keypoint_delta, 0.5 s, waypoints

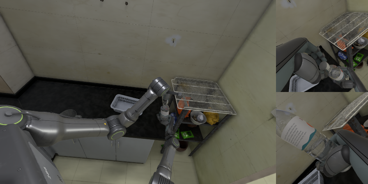R 257 797 621, -61 15 78, 77 -13 63, 8, tips 18 37 146, 25 63 148, 5 62 147, -14 59 145, -33 106 130. L 244 595 577, 20 98 1, -31 7 -95, 21, tips 18 -36 148, 28 -75 149, 8 -74 148, -12 -51 67, -26 -50 60. Camera 1038, 7 68 73, 99 -10 0

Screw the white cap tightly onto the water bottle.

R500499500506501505495503496t502509498i499494499m500500500l500500500 L500500500505498514496501485t502470489i497519493m499514494r500500500l500500500
